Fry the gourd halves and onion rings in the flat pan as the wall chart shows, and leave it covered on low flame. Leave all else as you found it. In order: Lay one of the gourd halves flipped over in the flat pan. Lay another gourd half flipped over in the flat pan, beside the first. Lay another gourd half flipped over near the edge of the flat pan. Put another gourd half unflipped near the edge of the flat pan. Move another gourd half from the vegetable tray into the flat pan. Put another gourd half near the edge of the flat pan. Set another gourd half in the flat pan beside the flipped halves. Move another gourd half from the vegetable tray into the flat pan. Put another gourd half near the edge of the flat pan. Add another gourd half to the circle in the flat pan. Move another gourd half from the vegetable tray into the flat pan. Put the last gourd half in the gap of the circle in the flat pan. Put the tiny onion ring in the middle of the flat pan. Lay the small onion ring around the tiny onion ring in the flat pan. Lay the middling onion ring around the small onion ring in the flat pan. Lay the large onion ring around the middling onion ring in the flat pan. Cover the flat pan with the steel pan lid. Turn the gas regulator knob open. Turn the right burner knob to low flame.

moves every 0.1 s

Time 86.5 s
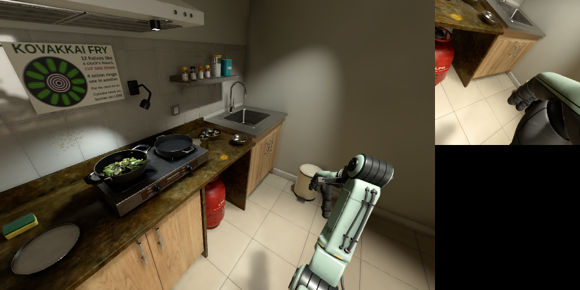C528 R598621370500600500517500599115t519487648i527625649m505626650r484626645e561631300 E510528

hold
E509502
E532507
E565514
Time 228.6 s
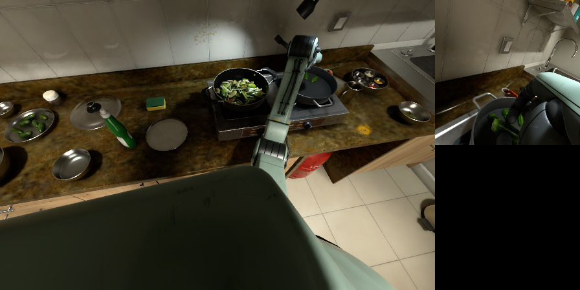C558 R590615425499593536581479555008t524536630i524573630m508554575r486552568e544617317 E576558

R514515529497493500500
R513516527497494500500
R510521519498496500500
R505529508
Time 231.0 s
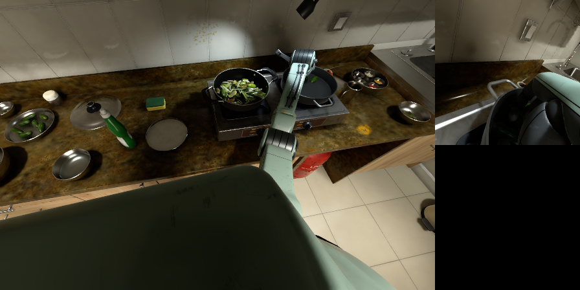C558 R595635437496595530575483564019t523528629i523579631m508554575r486552568e547610320 E576558

R500476500t500502500i500501500m500499505r500498504
R500470497t499504499m500499507r500499506
R500462490501502500500m500500507r500499506
R500460481501505501500m500500507r500499506
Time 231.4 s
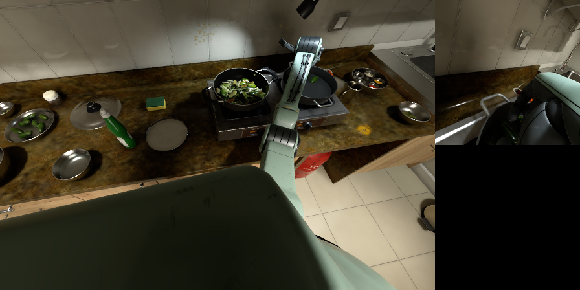C558 R595622435497595531576482563017t523531629i523580631m508553582r486551573e548607321 E576558

R500462470501508502500m500500507r500498505
R500466462502509502500m500499506r500498505
R500466458502510502500
R499466456502510502500
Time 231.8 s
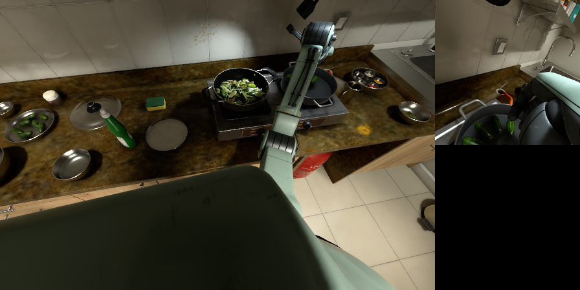C558 R595606420499594535584482551015t522532628i523580631m508552589r487548579e548613318 E576558

R499465457503510502500
R498468459503510502500
R499472464502509502500
R499478472501506501500
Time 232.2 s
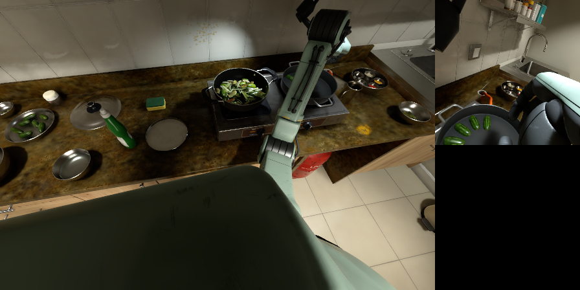C557 R595591403502591541591481537015t522532628i523580631m508552589r487548580e548615317 E576558

R500488485500503501500
R500496495
hold
hold
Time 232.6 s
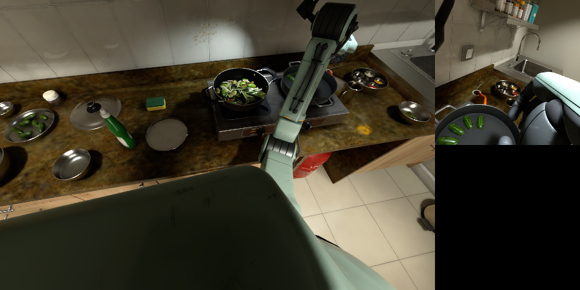C558 R595588399502591541592482535015t522532628i523580631m508552589r487548580e548614317 E576558

hold
R500500500 B497500500
B494500500
B490500499
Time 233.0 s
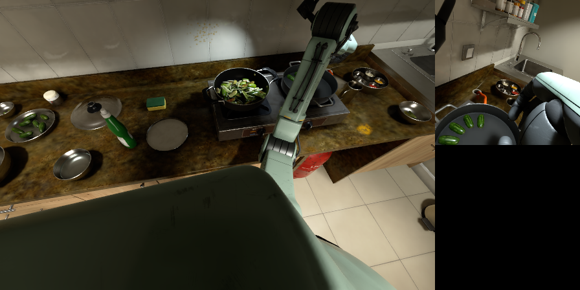C558 R595589399502591541592482535015t522532628i523580631m508552589r487548580e547614317 E576558

B487500499
B484500499
B481500499
B478500499
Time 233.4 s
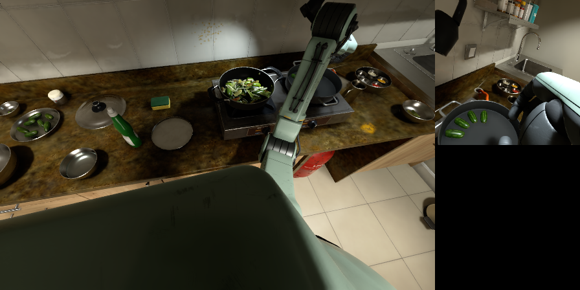C558 R595588399502591541592482535015t522532628i523580631m508552589r487548580e548614317 E576558

B475500499
B472500499
B469500498
B466500498
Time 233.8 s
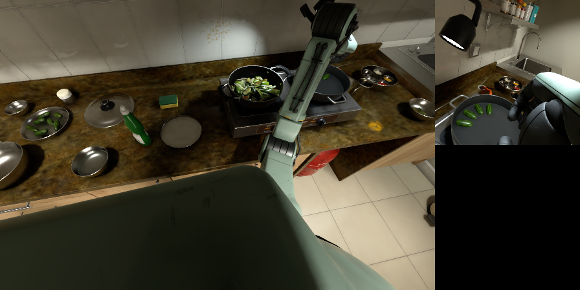C558 R595588399502591541592482535015t522532628i523580631m508552589r487548580e548614317 E576558

B463500498
B461500498
B458500497
B455500497
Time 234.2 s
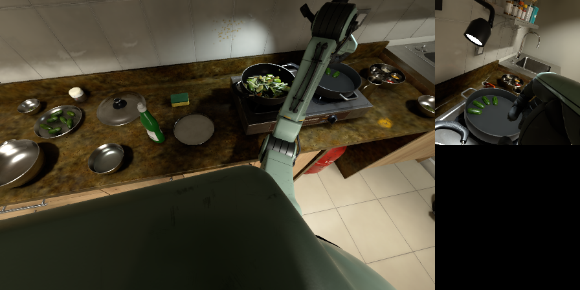C558 R595588399502591541592482535015t522532628i523580631m508552589r487548580e548614317 E576558

B453500497
B451500497
B449500497
B446500497
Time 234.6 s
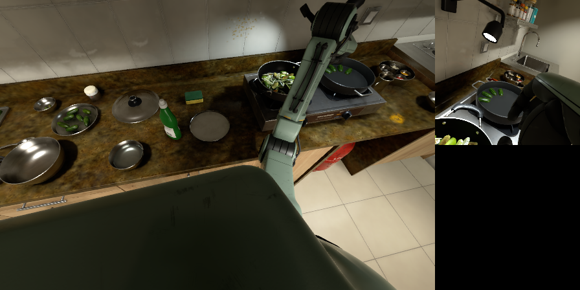C558 R595588399502591541592482535015t522532628i523580631m508552589r487548580e548614317 E576558

B445500497
B443500497
B441500497
B439500496
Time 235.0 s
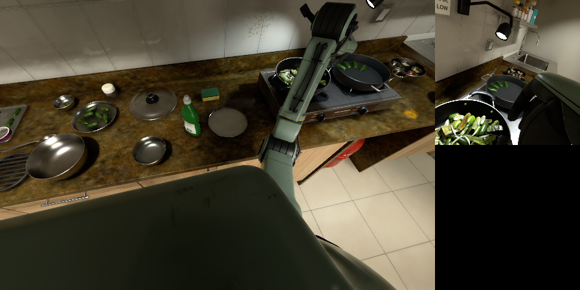C558 R595588399502591541592482535015t522532628i523580631m508552589r487548580e548614317 E576558

B438500496
B437500496
B436500497
B435500496
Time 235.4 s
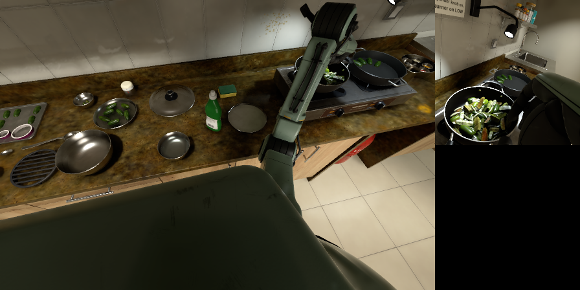C558 R595588399502591541592482535015t522532628i523580631m508552589r487548580e548614317 E576558

B434500496
B433501496
B433501496
B432500498
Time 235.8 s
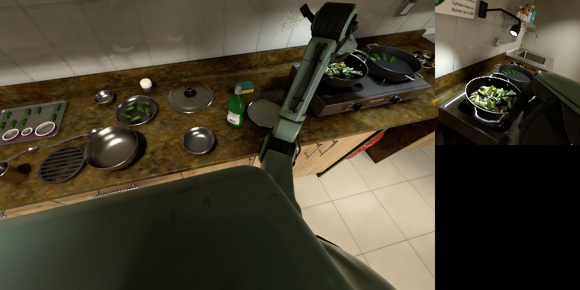C558 R595588399502591541592482535015t522532628i523580631m508552589r487548580e548614317 E576558

B432500499
B432500497
B432500496
B433500496
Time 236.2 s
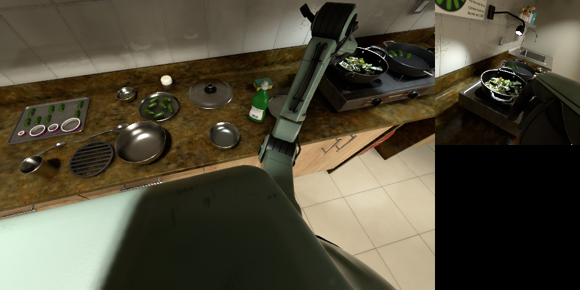C558 R595588399502591541592482535015t522532628i523580631m508552589r487548580e548614317 E576558

B433501496
B433501496
B434500498
B436500498
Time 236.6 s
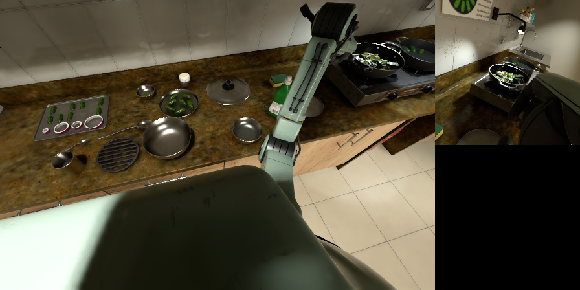C557 R595588399502591541592482535015t522532628i523580631m508552589r487548580e548614317 E576558

B436500497
B437500496
B438500496
B440500496
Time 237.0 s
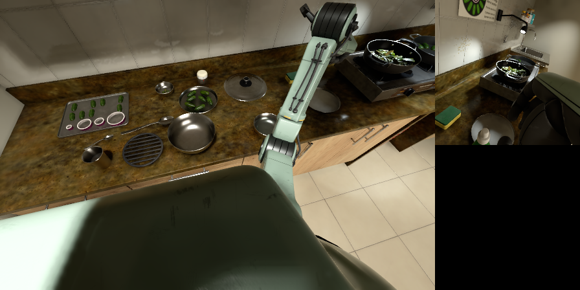C558 R595588399502591541592482535015t522532628i523580631m508552589r487548580e548614317 E576558

B442500497
B443500497
R501500500 B445500497
B447500497
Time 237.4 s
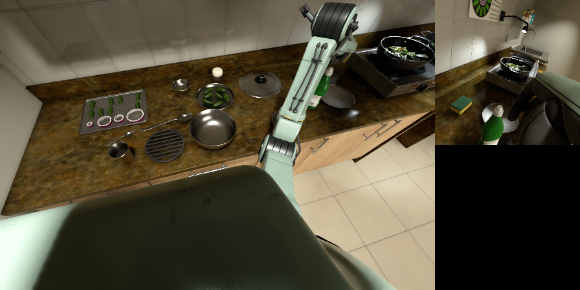C558 R595588399502591541592482535015t522532628i523580631m508552589r487548580e548614317 E576558

B449501497
B451501497
B454500499
B456500500
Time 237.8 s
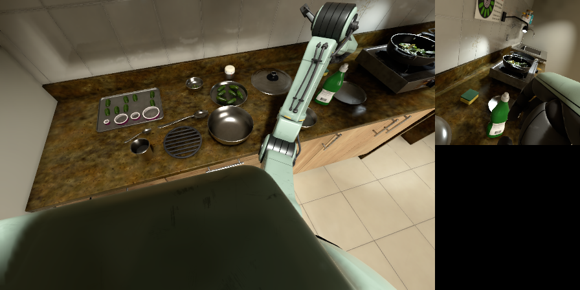C557 R595588399502591541592482535015t522532628i523580631m508552589r487548580e548614317 E576558

B458500498
B461500497
B464500498
B467500498
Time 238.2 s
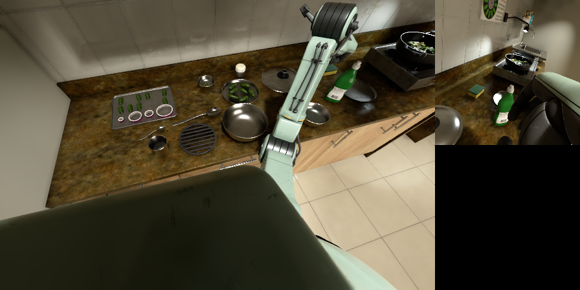C557 R595588399502591541592482535015t522532628i523580631m508552589r487548580e548614317 E576558

B470500498
B473500499
B476500499
B479500499
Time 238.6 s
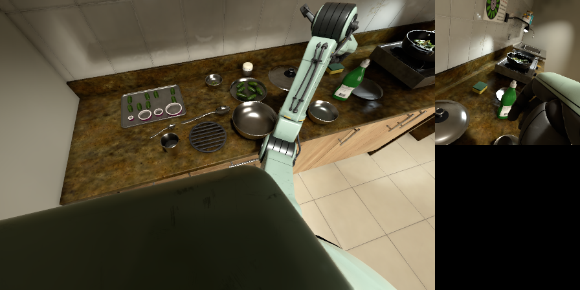C558 R595588399502591541592482535015t522532628i523580631m508552589r487548580e549614317 E576558

B482500499
B484500499
B488500499
B491500500
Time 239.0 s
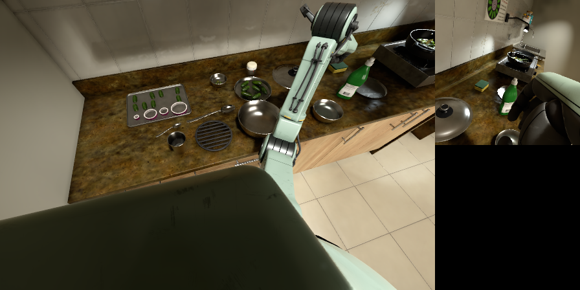C558 R595588399502591541592482535015t522532628i523580631m508552589r487548580e549614317 E576558

B495500500
hold
hold
hold
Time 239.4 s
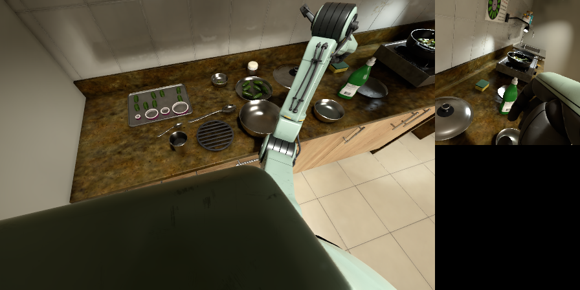C558 R595588399502591541592482535015t522532628i523580631m508552589r487548580e548614317 E576558

B501500504
B504500512
B508500523
R500501501 B512500532
